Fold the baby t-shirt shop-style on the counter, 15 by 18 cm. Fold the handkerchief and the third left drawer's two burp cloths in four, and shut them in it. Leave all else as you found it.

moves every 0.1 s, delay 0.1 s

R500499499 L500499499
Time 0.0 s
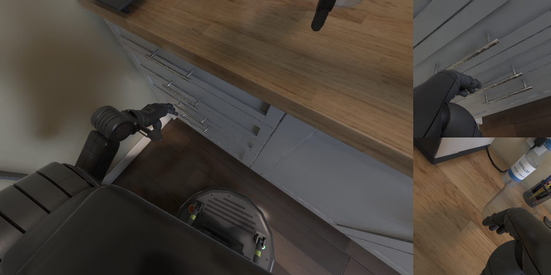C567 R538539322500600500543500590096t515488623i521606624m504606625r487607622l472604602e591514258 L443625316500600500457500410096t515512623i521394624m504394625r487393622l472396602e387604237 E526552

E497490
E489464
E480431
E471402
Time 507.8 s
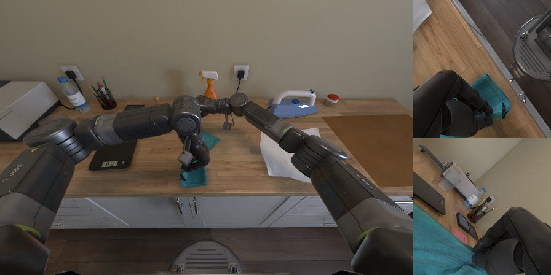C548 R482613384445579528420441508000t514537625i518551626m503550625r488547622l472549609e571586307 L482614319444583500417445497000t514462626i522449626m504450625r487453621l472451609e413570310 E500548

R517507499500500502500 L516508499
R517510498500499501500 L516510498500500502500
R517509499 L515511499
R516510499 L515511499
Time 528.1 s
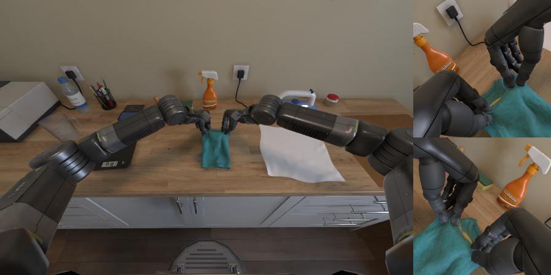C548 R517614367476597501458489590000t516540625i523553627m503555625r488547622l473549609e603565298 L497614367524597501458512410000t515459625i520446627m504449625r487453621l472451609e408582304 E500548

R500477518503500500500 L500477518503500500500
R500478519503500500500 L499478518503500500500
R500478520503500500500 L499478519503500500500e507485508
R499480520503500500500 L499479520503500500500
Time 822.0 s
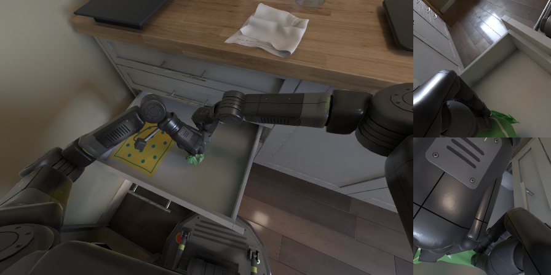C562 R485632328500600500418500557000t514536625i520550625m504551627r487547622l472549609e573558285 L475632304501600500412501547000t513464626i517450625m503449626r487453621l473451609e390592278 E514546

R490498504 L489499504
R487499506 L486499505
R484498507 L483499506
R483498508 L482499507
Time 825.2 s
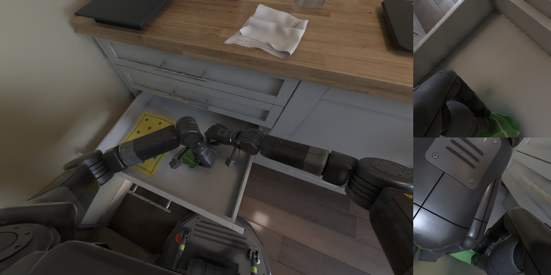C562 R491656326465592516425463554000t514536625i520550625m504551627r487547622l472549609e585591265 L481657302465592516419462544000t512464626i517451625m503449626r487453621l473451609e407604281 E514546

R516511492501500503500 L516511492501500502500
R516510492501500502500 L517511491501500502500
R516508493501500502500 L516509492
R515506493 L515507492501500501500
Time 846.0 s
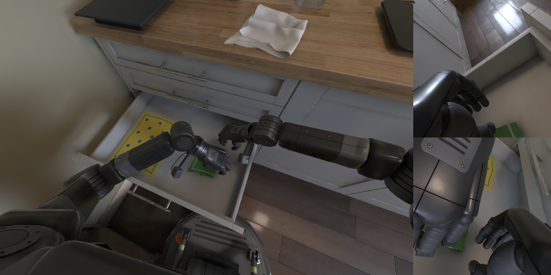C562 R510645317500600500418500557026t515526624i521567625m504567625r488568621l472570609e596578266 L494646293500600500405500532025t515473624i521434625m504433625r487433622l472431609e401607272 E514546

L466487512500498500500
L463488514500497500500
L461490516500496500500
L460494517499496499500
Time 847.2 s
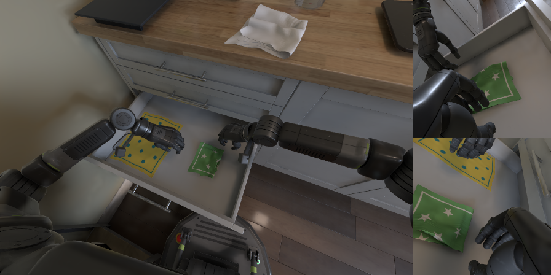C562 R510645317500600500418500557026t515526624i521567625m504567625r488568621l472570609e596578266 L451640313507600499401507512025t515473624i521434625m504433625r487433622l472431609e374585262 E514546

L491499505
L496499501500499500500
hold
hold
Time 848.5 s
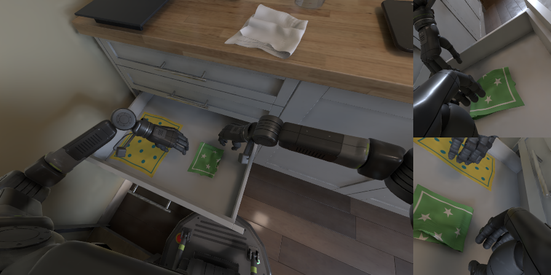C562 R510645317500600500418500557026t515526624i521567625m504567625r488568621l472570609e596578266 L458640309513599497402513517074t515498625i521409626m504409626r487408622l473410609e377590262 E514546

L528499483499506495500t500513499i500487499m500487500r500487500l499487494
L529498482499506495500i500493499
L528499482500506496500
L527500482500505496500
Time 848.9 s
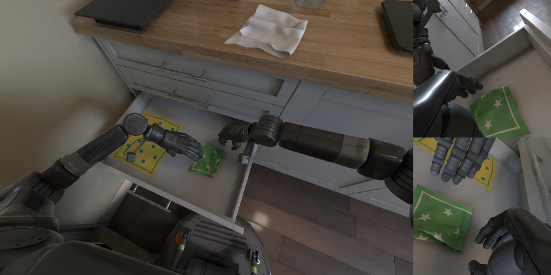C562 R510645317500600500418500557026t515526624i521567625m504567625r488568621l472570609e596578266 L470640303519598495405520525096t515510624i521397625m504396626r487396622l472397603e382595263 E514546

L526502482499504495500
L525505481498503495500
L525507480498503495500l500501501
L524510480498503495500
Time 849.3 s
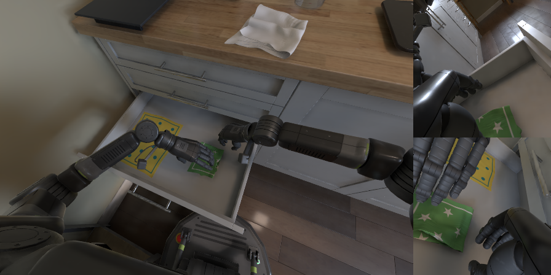C562 R510645317500600500418500557026t515526624i521567625m504567625r488568621l472570609e596578266 L480642295525596491408526530096t515510624i521396625m504396626r487395622l472397603e387601262 E514546

L523512481499504495500l501500500
L520516482499504495500
L518519485498504494500l500499500
L513522489
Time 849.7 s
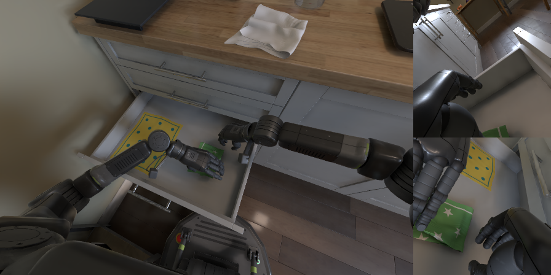C562 R510645317500600500418500557026t515526624i521567625m504567625r488568621l472570609e596578266 L489649288531594488412534534096t515510624i521396625m504396626r487395622l473397603e392607260 E514546

L508523493499501498500
L503520496
L501514498
L500506499
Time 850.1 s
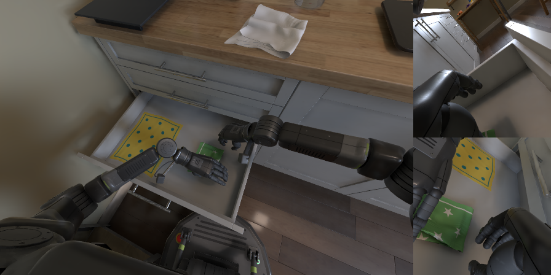C562 R510645317500600500418500557026t515526624i521567625m504567625r488568621l472570609e596578266 L491657286533593486413536534096t515511624i521396625m504396626r487395622l472397603e395610258 E514546

L500502499
hold
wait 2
L501500500
L501502501
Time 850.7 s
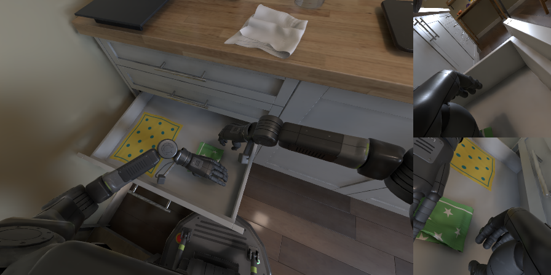C562 R510645317500600500418500557026t515526624i521567625m504567625r488568621l472570609e596578266 L491658286533593486413536534096t515511624i521396625m504396626r487395622l472397603e395610258 E514546

L501505502
L500506502
L500505501
L501503501
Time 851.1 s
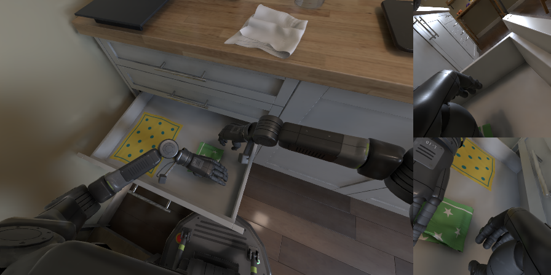C562 R510645317500600500418500557026t515526624i521567625m504567625r488568621l472570609e596578266 L491660287533593486413536534096t515511624i521396625m504396626r487395622l472397603e396611258 E514546

L501502500
hold
hold
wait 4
L500500499
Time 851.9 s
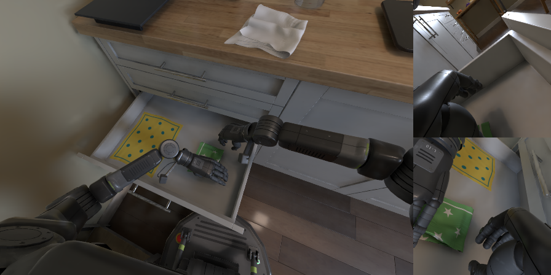C562 R510645317500600500418500557026t515526624i521567625m504567625r488568621l472570609e596578266 L491661287533593486413536534096t515511624i521396625m504396626r487395622l472397603e397611258 E514546

hold
L501500499
L501500500
hold
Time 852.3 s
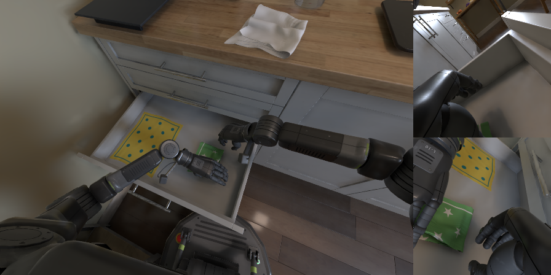C562 R510645317500600500418500557026t515526624i521567625m504567625r488568621l472570609e596578266 L491661287533593486413536534096t515511624i521396625m504396626r487395622l472397603e397612258 E514546

L500500499
L501500499
hold
hold
L500500499
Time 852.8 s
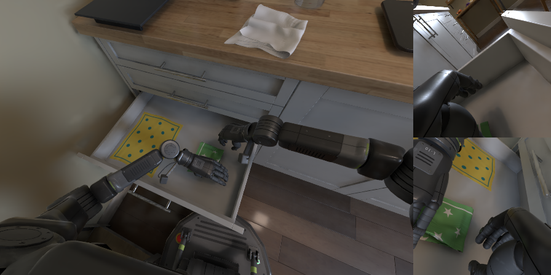C562 R510645317500600500418500557026t515526624i521567625m504567625r488568621l472570609e596578266 L491662287533594486413535534096t515511623i521396625m504396626r487395622l472397603e397612258 E514546

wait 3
L499500499t501500500
L497500500
L496500500t501500500
L495501500
L494501499
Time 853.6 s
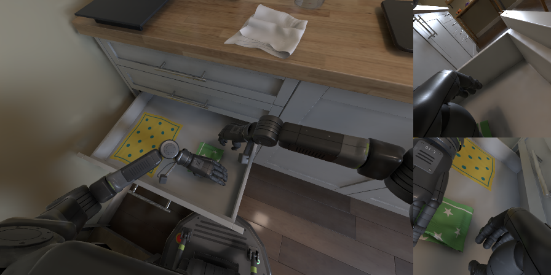C562 R510645317500600500418500557026t515526624i521567625m504567625r488568621l472570609e596578266 L490662287533594487413535534096t515509624i521396625m504396626r487395622l472397603e396611257 E514546

L493501499
L493501500t501503500
L493502500500500499500
L493502500t502503499
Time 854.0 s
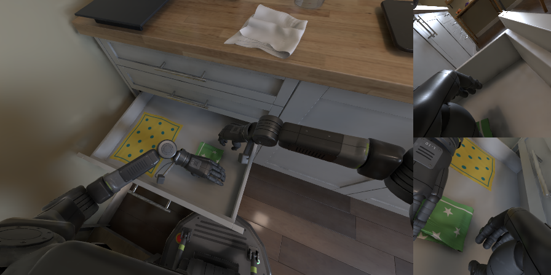C562 R510645317500600500418500557026t515526624i521567625m504567625r488568621l472570609e596578266 L488662288533594487413535535096t515510624i521396625m504396626r487395622l472397603e395610257 E514546

L493501500
L494501500
L495502499
L496502499
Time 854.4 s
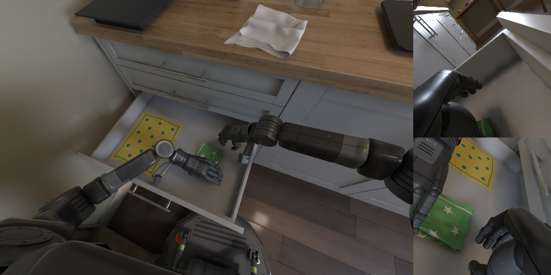C562 R510645317500600500418500557026t515526624i521567625m504567625r488568621l472570609e596578266 L486662288533594487413535535096t515510624i521396625m504396626r487395622l472397603e394610256 E514546

L496502499t502503499
hold
Lt502504499
hold
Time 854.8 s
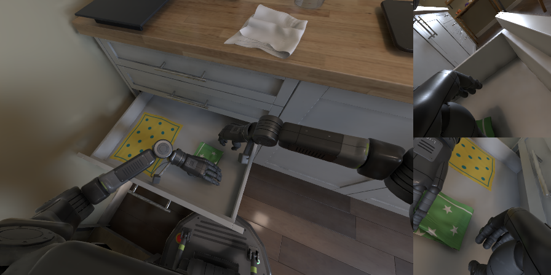C562 R510645317500600500418500557026t515526624i521567625m504567625r488568621l472570609e596578266 L485662288533594487413535535096t515510623i521396625m504396626r487395622l472397603e393609256 E514546

hold
L499496499
L498492499
L498484499t501501500
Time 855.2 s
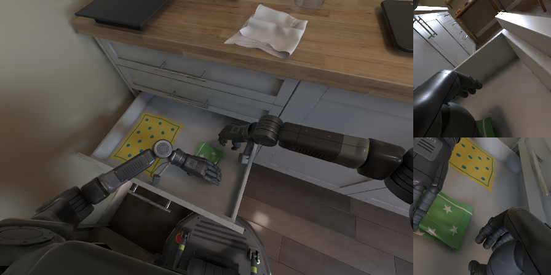C562 R510645317500600500418500557026t515526624i521567625m504567625r488568621l472570609e596578266 L484661288532594487413535535096t516512623i521396625m504396626r487395622l472397603e392609256 E514546

L496479498500500501500t499498501
L493475499501500503500
L489474501502500505500
L486475504502500506500
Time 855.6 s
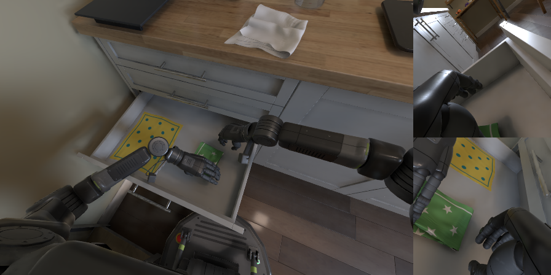C562 R510645317500600500418500557026t515526624i521567625m504567625r488568621l472570609e596578266 L483655287531594487413534535096t516512623i521396625m504396626r487395622l472397603e389606257 E514546

L483477505502500506500
L480480507502500506500
L479483507502500506500
L479486508502500505500
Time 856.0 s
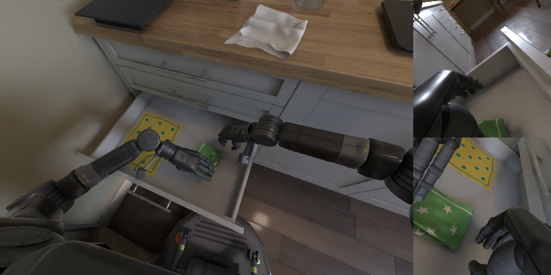C562 R510645317500600500418500557026t515526624i521567625m504567625r488568621l472570609e596578266 L475645290522597490410524536096t516511623i521396625m504396626r487395622l472397603e382598260 E514546

L481489508502500504500
L484492506501501503500
L489495504501500502500
L494497502
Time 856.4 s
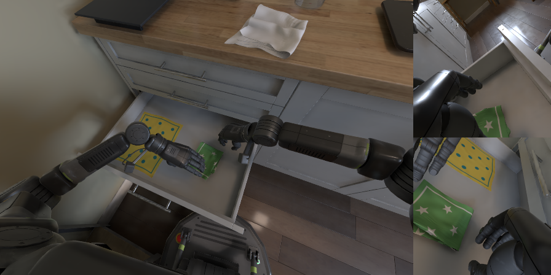C562 R510645317500600500418500557026t515526624i521567625m504567625r488568621l472570609e596578266 L467641293517598493409519537096t516511623i521396625m504396626r487395622l472397603e379593260 E514546

L498498500500500501500
hold
hold
hold
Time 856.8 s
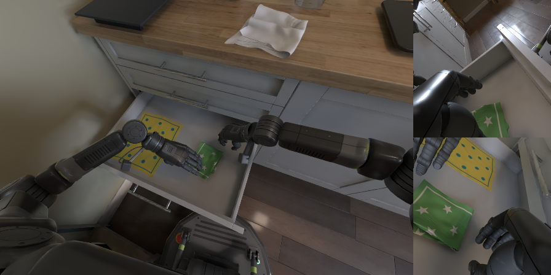C562 R510645317500600500418500557026t515526624i521567625m504567625r488568621l472570609e596578266 L466641294516598493409518536096t516511623i521396625m504396626r487395622l472397603e378592260 E514546

Rt500495500i500505500m500505500r500505500l501505500 L496498502500499500500
L490495505501497501500
Rl500504500 L483492509501495502500
R500499499 L478490512501494503500
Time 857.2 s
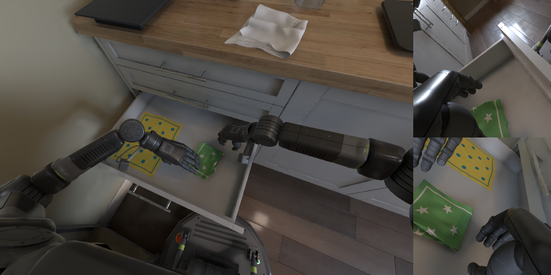C562 R510645317500600500418500557035t515522624i521572625m504572625r488573621l473575609e596578266 L462639296516599494407517533096t516511623i521396625m504396626r487395622l472397603e376589260 E514546

R496499498 L473489514500492504500
R490499496500499500500 L470488516501491504500
R483499493500498500500 L469487517501491504500
R478499491500498500500 L469487517501491504500
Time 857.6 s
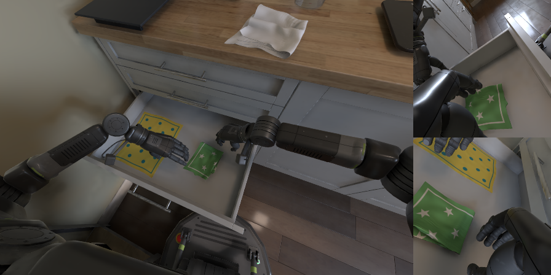C562 R507645316500600500417500556036t515521624i521572625m504572625r488573621l472575609e594579267 L451635303511599497403512522096t516511623i521396625m504396626r487395622l472397603e370580258 E514546

R473500489500497500500 L469486517501491504500
R471500489501497500500 L469487517501491504500
R470501489501497500500 L470487517501492504500
R470501488500497500500 L470487517501492505500
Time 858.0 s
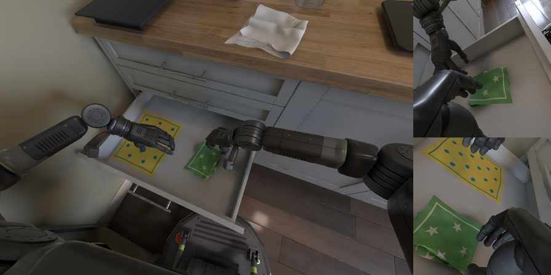C562 R495646312500600501415500553036t515521624i521572625m504572625r488573621l472575609e587583270 L438630310506600499401506510096t516511623i521396625m504396626r487395622l472397603e365569257 E514546

R470502488500497500500 L472487516501492504500
R470502489500497500500 L475489514501492504500
R470503489500497500500e475505509 L480491510500494503500
R470504489500496500500 L486493507500496502500
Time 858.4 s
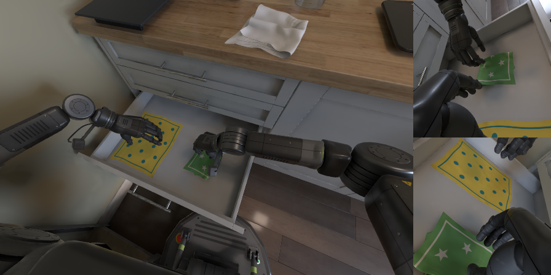C562 R485647309500600500413500550036t515521624i521572625m504572625r488573621l472575609e581586272 L428627316501600500400501501096t516511623i521396625m504396626r487395622l472397603e363561256 E514546

R471508490 L492496503500498501500
R472513491500497500500
R475517492
R477519492501498501500 L501498499
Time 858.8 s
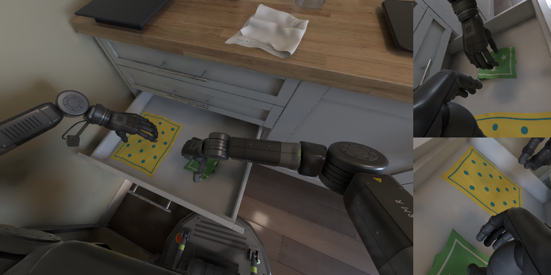C562 R471652305501600500411501546036t515521624i521572625m504572625r488573621l472575609e568590274 L425625317500600500400500498096t516511623i521396625m504396626r487395622l472397603e363557256 E514546

R481520493501498501500
R484519494500498500500
R487515496
R491510497
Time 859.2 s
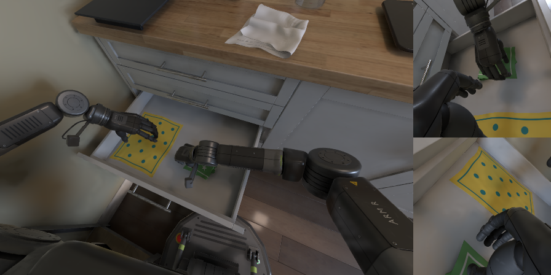C562 R464660302501600500410501544036t515521624i521572625m504572625r488573621l472575609e560594273 L425625317500600500400500498096t516511623i521396625m504396626r487395622l472397603e363557256 E514546

R496505498
hold
R500499499
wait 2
R500501500
R499506500
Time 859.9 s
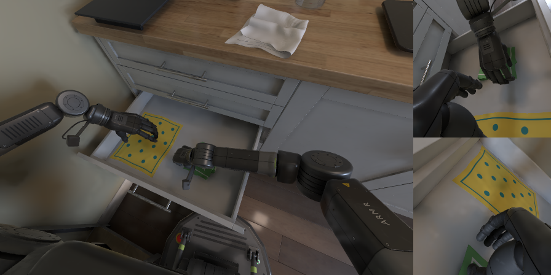C562 R463662302500600500410500544036t515521624i521572625m504572625r488573621l472575609e559595272 L426625317500600500400500498096t516511623i521396625m504396626r487395622l472397603e363557256 E514546

R498510500
R498511500
R498509500
R499506500
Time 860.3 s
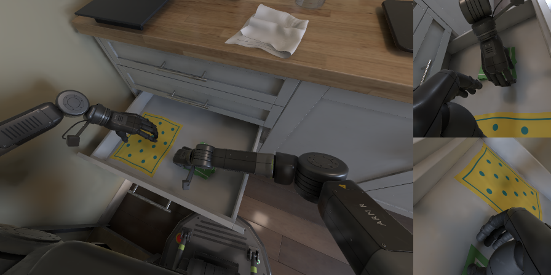C562 R462666303500600500410500544036t515521624i521572625m504572625r488573621l472575609e557597271 L426625317500600500400500498096t516511623i521396625m504396626r487395622l472397603e363557256 E514546

R500504500
R501503499
Rt500503501
R502502499
